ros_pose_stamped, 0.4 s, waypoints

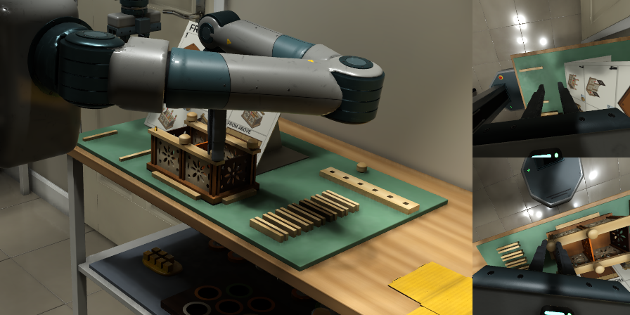R 421 -156 128, 0 0 -100, 45 89 0, 24. L 516 265 165, 0 0 -100, 100 -1 0, 36. Camera -596 -1293 747, 64 67 -38, 74 -67 5
right_pose: {position: {x: 0.4207, y: -0.1559, z: 0.1279}, orientation: {x: 0.232, y: 0.973, z: 0.002, w: 0.002}}
right_gripper: {position: 0.0239}
left_pose: {position: {x: 0.5160, y: 0.2648, z: 0.1650}, orientation: {x: 0.709, y: 0.705, z: -0.001, w: 0.002}}
left_gripper: {position: 0.0358}

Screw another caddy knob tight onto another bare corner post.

right_pose: {position: {x: 0.4210, y: -0.1561, z: 0.1271}, orientation: {x: 0.705, y: 0.709, z: 0.001, w: 0.002}}
right_gripper: {position: 0.0000}
left_pose: {position: {x: 0.5161, y: 0.2645, z: 0.1649}, orientation: {x: 0.709, y: 0.705, z: -0.001, w: 0.002}}
